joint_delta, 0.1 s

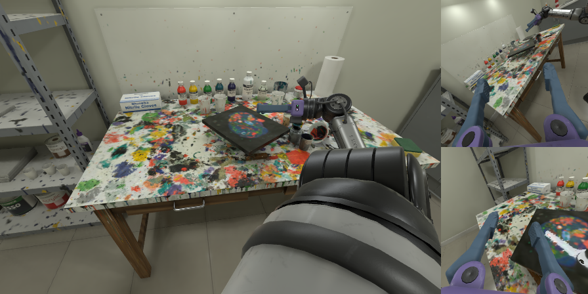R joints -29 35 72 103 -68 71 -26, 317 -623 989, 95 28 -17, 17 -86 -48, 59. L joints 42 19 -25 83 -68 75 -75, 535 42 994, -8 -99 -7, -98 10 -19, 100. Torso joints 179. Camera 91 -70 1281, 47 -64 -62, -81 -59 0

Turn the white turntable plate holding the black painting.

R476532478478407401632491
